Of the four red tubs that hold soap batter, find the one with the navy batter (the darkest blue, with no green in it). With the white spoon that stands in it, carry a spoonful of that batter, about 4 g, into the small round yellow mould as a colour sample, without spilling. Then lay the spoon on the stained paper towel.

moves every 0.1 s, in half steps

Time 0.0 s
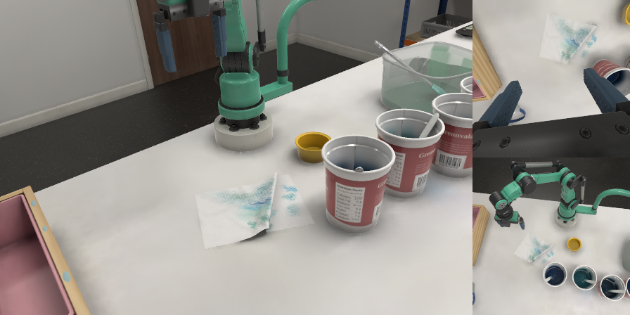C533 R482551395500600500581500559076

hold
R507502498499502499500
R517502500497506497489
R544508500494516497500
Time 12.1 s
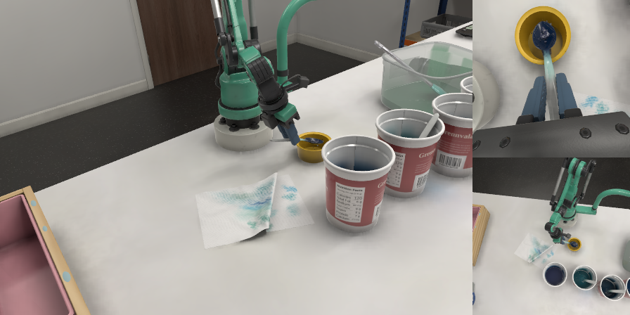C533 R520611436529593520557500418013

R507486510476500537500
R509486511476500537500
R510486512474500536500
R512486511475500535500
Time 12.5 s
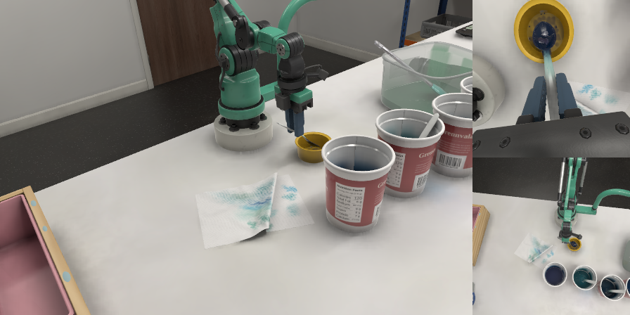C533 R522608438502600502557500418013

R513484512474500536500
R516484512476500537500
R517486514474500536500
R516490512478502532500
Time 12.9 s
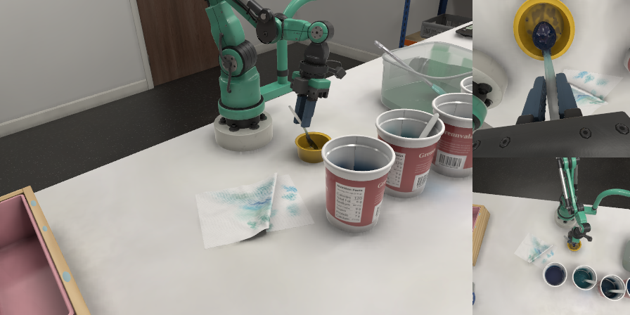C533 R526605441476596483557500418013

R513492510484502523500
R510496507491500516500
hold
R500500503499500501500
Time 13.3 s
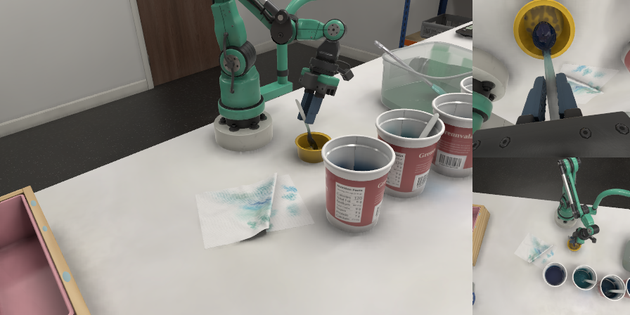C533 R527604442467591477557500418013

hold
R500500500
hold
hold
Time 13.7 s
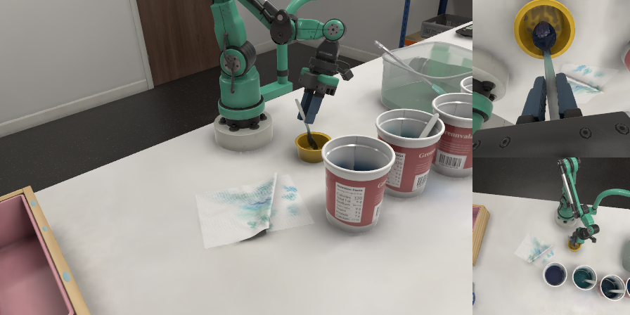C533 R527604442467591477557500418013

hold
hold
hold
hold
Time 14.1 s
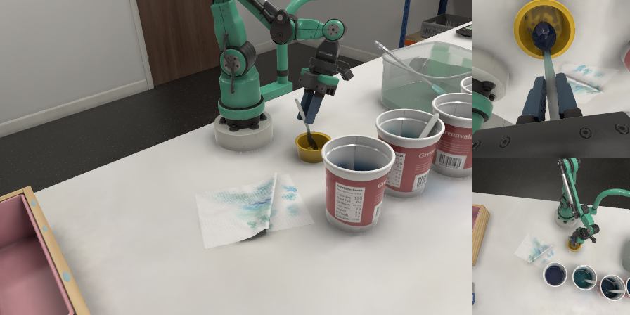C533 R527604442467591477557500418013

hold
R499498499
R499496499
R500494500
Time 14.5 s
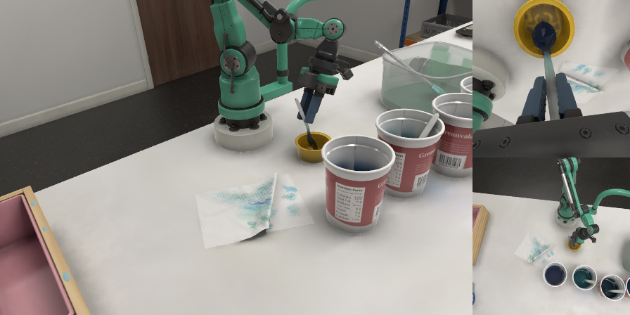C533 R527604442467591477557500418013

R500492500
R500490500
R500490500
R499488499501500499500
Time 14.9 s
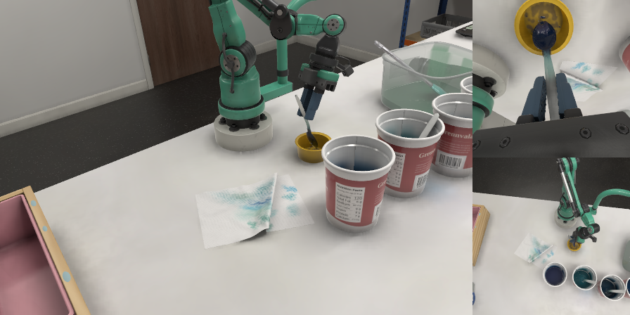C533 R527602442467591477557500418013

R499488499
R499488499
R499488501
R497488500501500499500
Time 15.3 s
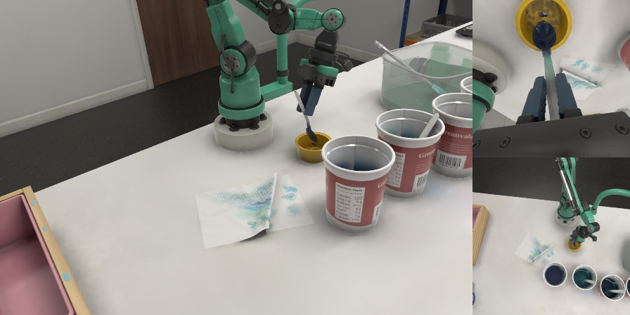C533 R527599442468592477557500418013

R499488499
R499488499
R500490500
R500492500
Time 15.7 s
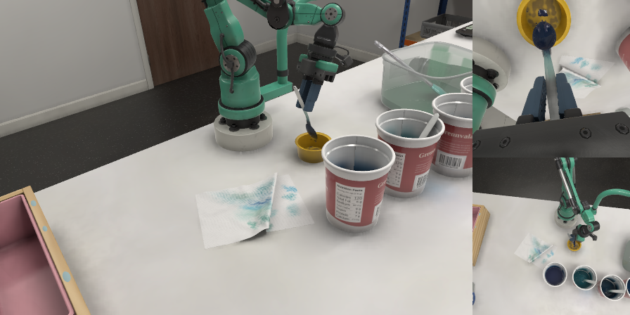C533 R527597442468592478557500418013

R500494500
R500494500
hold
hold
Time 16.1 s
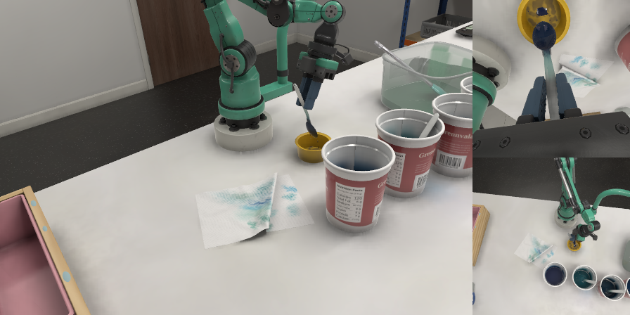C533 R527596442468592478557500418013

hold
hold
hold
hold
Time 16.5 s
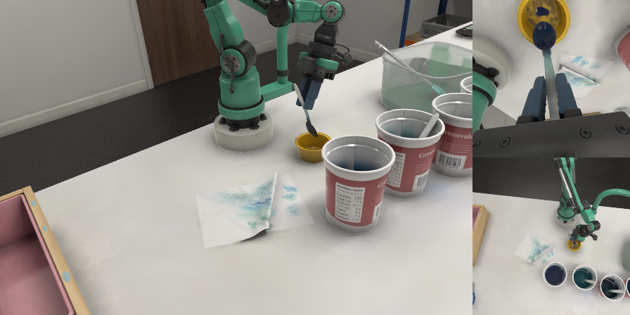C533 R527596442468592478557500418013

hold
hold
hold
hold
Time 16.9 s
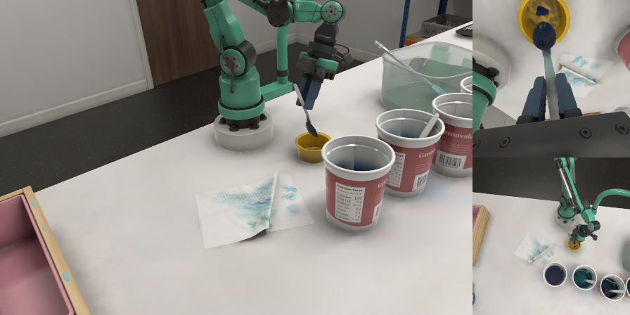C533 R527596442468592478557500418013

hold
hold
hold
hold
